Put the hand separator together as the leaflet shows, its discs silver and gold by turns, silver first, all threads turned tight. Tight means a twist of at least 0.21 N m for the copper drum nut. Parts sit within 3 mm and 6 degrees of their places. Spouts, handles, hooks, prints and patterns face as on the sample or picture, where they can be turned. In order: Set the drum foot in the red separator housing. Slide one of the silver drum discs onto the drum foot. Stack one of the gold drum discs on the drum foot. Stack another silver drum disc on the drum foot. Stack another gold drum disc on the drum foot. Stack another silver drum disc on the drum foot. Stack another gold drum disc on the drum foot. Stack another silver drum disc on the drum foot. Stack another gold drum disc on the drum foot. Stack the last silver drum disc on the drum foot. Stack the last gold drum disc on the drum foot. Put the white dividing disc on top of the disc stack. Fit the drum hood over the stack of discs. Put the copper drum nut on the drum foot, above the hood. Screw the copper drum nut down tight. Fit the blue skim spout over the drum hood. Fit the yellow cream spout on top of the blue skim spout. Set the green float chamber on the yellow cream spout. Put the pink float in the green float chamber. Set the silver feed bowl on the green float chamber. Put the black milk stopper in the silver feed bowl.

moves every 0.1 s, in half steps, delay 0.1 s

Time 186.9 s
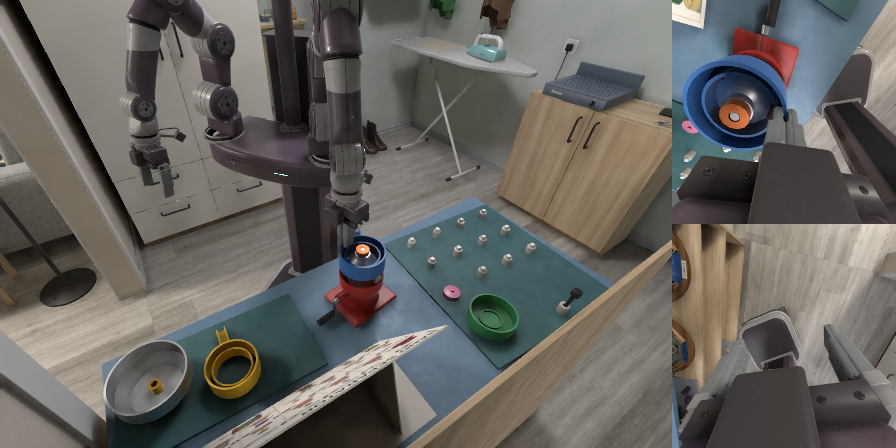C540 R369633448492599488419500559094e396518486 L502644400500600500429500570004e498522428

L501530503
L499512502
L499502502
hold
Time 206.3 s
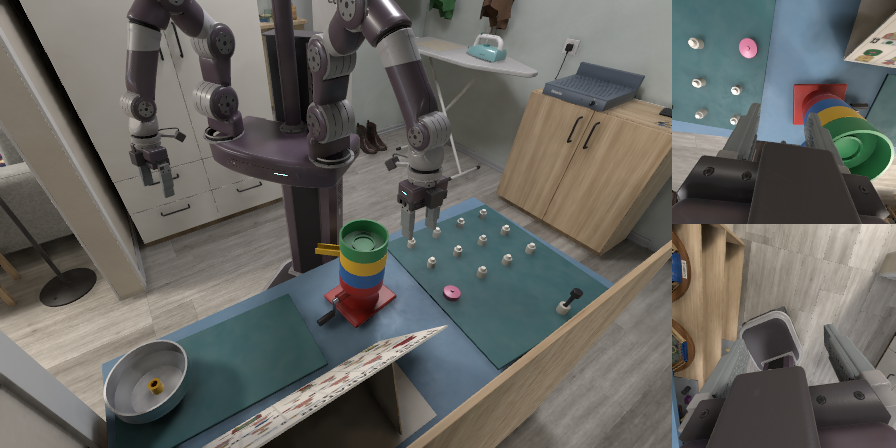C540 R369633448492599488419500559094e396518486 L550631391507599490417500444056e515521434

L591576497489470491500
L586580496489472491500
L578588496489476491500
L565596497492482490500
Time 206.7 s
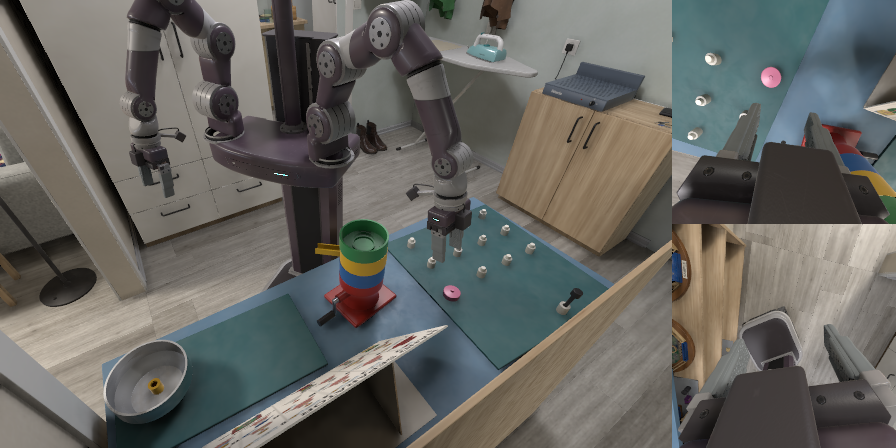C540 R369633448492599488419500559094e396518486 L567649390514598486429500430056e528533427

L548600499494486491500
L531598500
L516582500497496498500
L506556501497498498500
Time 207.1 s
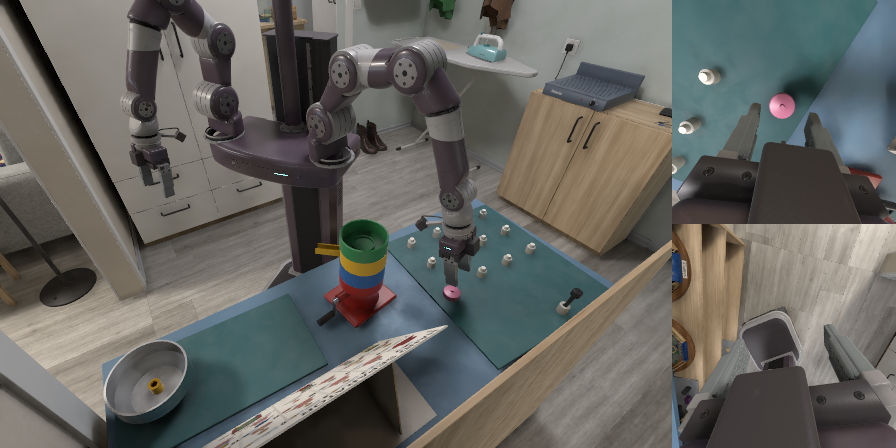C540 R369633448492599488419500559094e396518486 L573665390517597485432500426056e538548421

L501530503
L499512502
hold
hold
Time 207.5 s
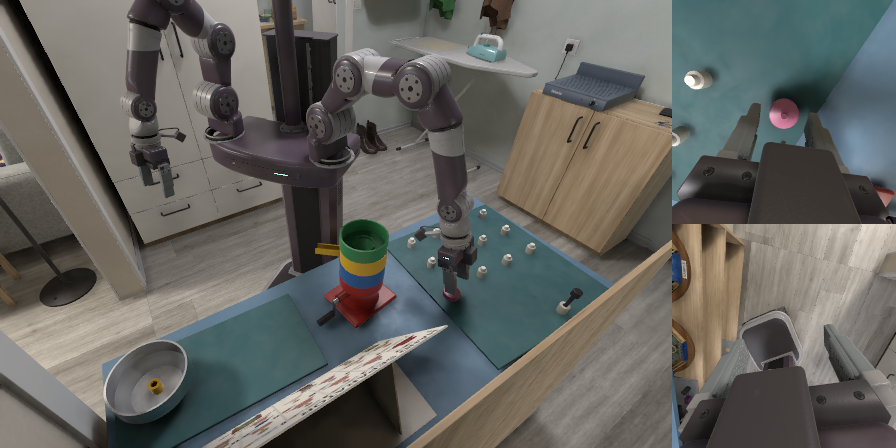C540 R369633448492599488419500559094e396518486 L573670390518597484433500426056e540551420

hold
L497506501500500500503
L496516500
L496530500
L497538498
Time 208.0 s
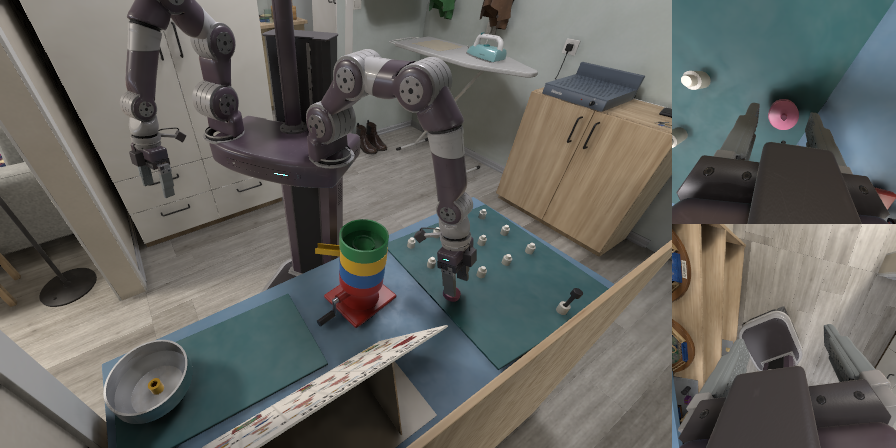C540 R369633448492599488419500559094e396518486 L573673389518597484433500426059e541554419

L498532499
L498522499
hold
hold
